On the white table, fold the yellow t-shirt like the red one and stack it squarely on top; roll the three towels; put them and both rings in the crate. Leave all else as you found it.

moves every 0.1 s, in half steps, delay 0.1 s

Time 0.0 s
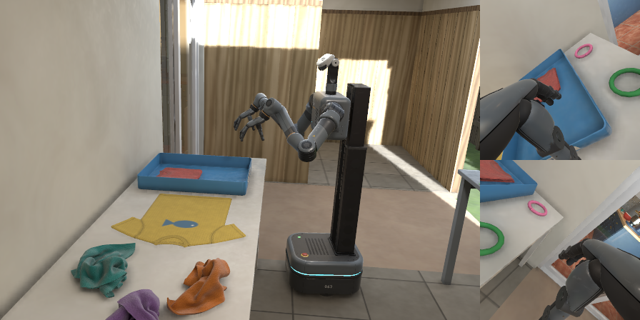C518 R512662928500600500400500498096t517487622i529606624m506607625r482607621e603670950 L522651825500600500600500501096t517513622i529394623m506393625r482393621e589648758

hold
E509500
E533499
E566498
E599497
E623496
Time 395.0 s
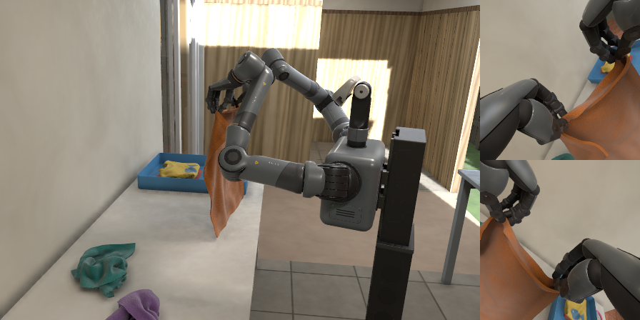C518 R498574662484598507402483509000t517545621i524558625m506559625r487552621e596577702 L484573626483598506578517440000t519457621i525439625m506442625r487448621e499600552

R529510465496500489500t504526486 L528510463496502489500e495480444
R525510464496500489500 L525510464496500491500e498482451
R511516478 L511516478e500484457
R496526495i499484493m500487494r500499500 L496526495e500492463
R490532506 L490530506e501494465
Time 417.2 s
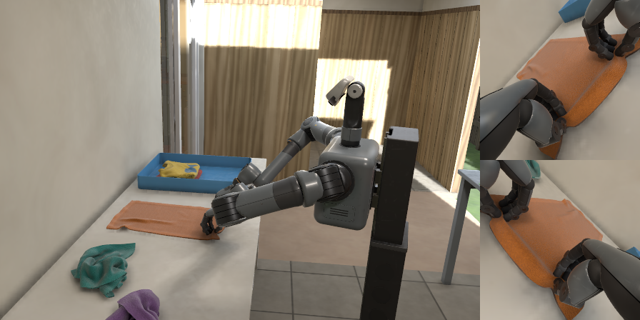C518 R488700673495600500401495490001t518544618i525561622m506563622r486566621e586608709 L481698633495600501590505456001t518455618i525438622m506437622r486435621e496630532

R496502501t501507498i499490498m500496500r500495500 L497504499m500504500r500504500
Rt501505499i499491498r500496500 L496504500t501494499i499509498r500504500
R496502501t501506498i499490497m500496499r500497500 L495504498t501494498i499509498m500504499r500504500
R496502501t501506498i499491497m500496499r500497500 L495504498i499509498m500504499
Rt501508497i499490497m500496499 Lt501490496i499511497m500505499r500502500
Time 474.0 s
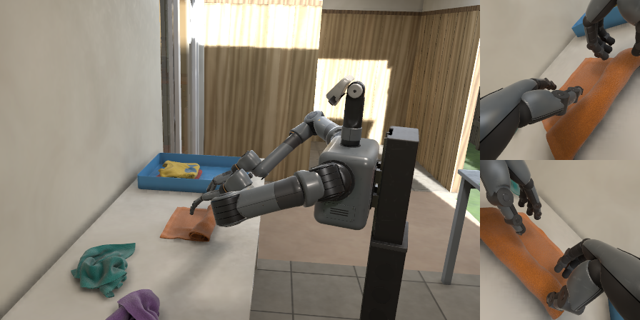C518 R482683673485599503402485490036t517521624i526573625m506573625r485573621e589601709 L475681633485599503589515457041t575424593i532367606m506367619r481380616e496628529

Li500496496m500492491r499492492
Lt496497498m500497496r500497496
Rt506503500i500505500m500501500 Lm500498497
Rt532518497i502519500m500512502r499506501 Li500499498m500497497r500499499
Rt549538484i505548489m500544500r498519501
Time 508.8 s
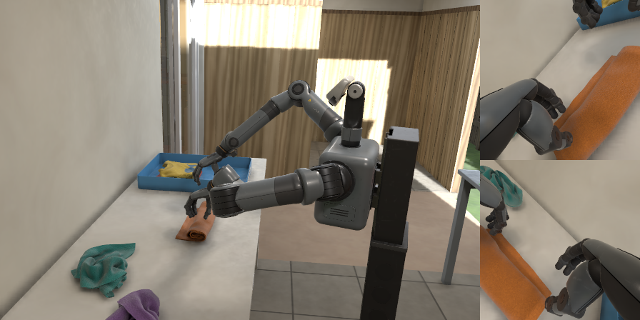C518 R468667680496600496402495482049t517514623i527579624m506580624r484580621e564565683 L465680632491600501591508459034t516478623i526428625m506428625r485428621e494622530

R515536434488490485500e497536525
R517536429487488484500e498544529
R519532428487486484500e502548532
R520524430488488485500e505552535
R519516434489490489500e508558536
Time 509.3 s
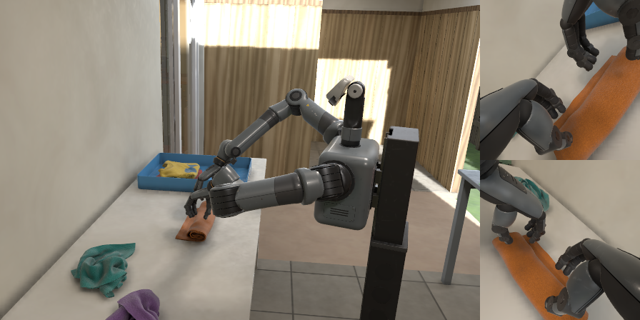C518 R473676661511598486405507471049t517514623i527579624m506580624r484580621e563575689 L465680632491600501591508459034t516478623i526428625m506428625r485428621e494622530

R516510442492490490500e512564536
R511504453493492494500e517568536
R508498465496494500500e520570535
R506494476498494505500e527576535
R501492487499496509500e529574529
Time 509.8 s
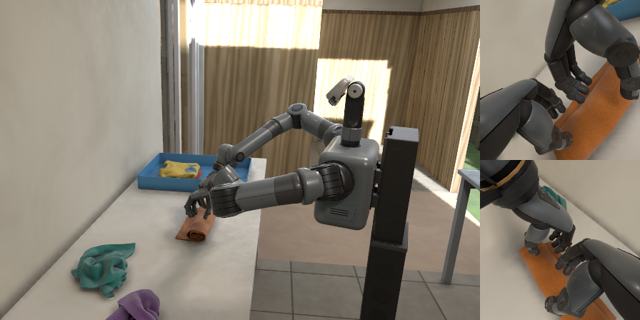C518 R477677648518597481408510463049t517514623i527579624m506580624r484580621e566592698 L465680632491600501591508459034t516478623i526428625m506428625r485428621e494622530

R497488499498498512500e532578526
R498484512499502513500e537574524 Le500498500
R498484529501504514500e542568520
R498482539504508516500e545564516
R500480554507512517500e548562513
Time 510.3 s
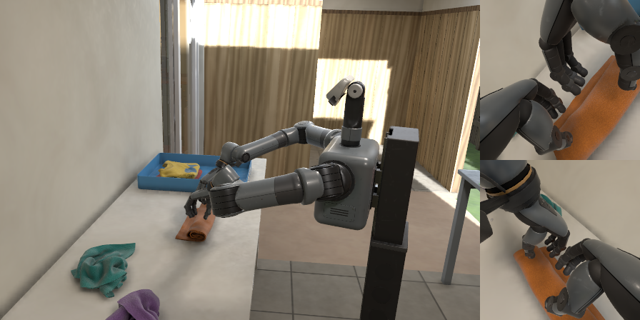C518 R476674651506598482407499464049t517514623i527579624m506580624r484580621e576611705 L465680632491600501591508459034t516478623i526428625m506428625r485428621e494622530

R504480563508514514500e549552511
R506482569509514512500e546544508
R508484568511514511500e543538505
R511484567511516511500e540532503
R514484561510516509500e538524502
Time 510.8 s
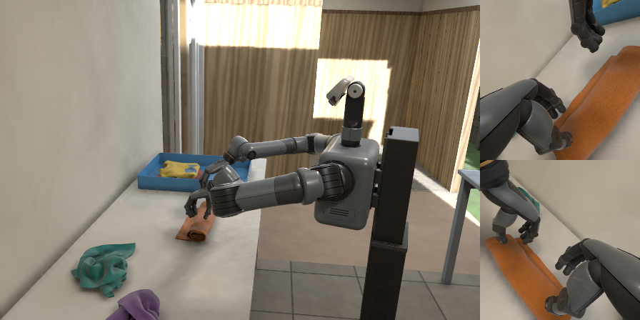C518 R476669669492599490403490476049t517514623i527579624m506580624r484580621e588625708 L465680632491600501591508459034t516478623i526428625m506428625r485428621e494622530

R513488555509514505500e530520501
R511490545508510503500e526516500
R509494533506508504500e517512500
R506496519e511506500
R503498507502502499500
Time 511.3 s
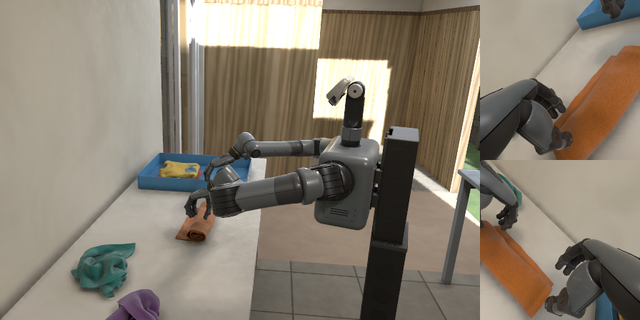C518 R479666681486599497402486486049t517514623i527579624m506580624r484580621e597630708 L465680632491600501591508459034t516478623i526428625m506428625r485428621e494622530

hold
hold
hold
hold
R497522486502498506500t500499500i500501500m500501500 L508502499500500506500t500504500i500496500m500496500r500496500
R493544472504498509500 L516502496501500513500t500503500i500498500m500497500r500497500
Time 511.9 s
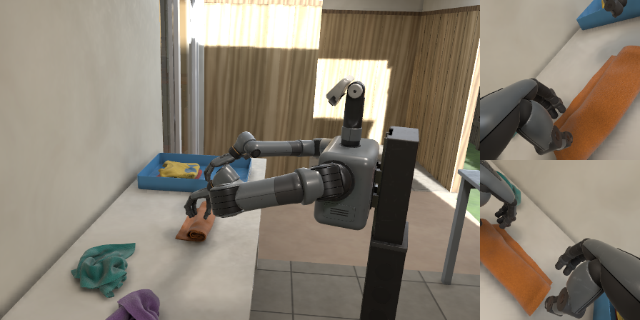C518 R479666682487599498402486486049t517514623i527579624m506580624r484580621e597630708 L465680632491600501591508460034t516478623i526428625m506428625r485428621e494622530

R493554466504498509500 L522504496501498514500t500506500i501495500m500495500r499494500
R491552467506500509500r500501500 L519504494501498514500t501502500i500498500m500498500r500498500
R492552469506500509500 L520504496503498514500t501506500i501494500m500495500r499494500
R493552471504498511500t500498500i500502500m500502500r500502500 L518508497503498514500t500502500i500498500m500498500r500499500
R497550482504498516500 L514522497502500516500t500506500i500495500m500495500r500495500e502512506
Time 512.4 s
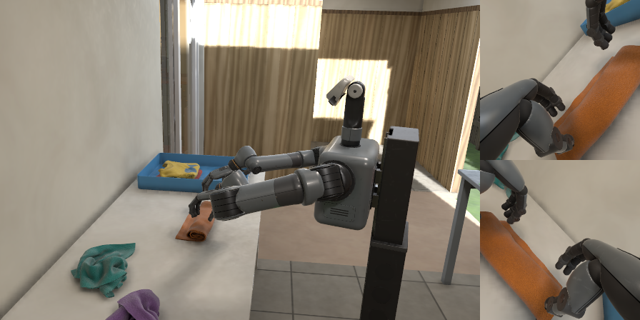C518 R477678674478598502403479485051t517513623i527580624m506581624r484581621e597640704 L470681631479598503590521461045t517484623i526423625m506422625r485422621e495624530

R502548493504498520500t500497500i500503500m500502500r500502500 L507536497501500519500t500502500i500499500m500498500r500499500
R504548499502500521500t500497500i500503500m500503500r500503500 L506544498502498521500t500505500i500495500m500495500r500495500
R504546500502500521500t500498500i500501500m500501500r500501500 L506546500502498521500t500502500i500498500m500498500r500498500
R503536501 L504536500501500513500t500502500i500498500m500498500r500498500
R502526499t500501500i500499500 L502526499m500501500
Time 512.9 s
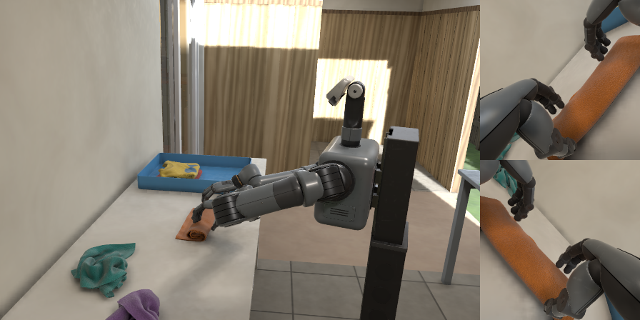C518 R476691671462592504409463483058t517510623i527584624m506584624r484584621e603654698 L472690631462592504585537463056t517489623i527417625m506417625r484417621e496631532

R500522500501498502500 L500522500
R500522500t500504500i500497500m500498500r500497500 L500522500501500502500t500497500i500502500m500503500r500503500
R500514500501500502500t500504500m500499500r501494500 L500514500501500504500t500496500m500501500r501506500e500500504
R501508502500502504500t501512499i499493500m500497500 L499506498500500504500t501488499i500506499m500503499e500498504
R498508501500500506500t502522497i499487499m500493499r500495500 L496506500500500506500t502478497i499512499m500506499r500504500
